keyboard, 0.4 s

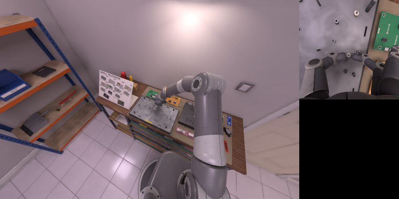R 57 848 591, -30 93 20, 33 -10 94, 15, tips 0 -20 158, 30 121 160, 0 18 160, -30 121 160. Base. Head 28 52. Camera 1742, 0 79 62, 100 0 0

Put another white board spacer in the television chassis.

> d3 r19 s2 z3 index 0 2 -3 middle 0 2 0 ring 0 0 -1
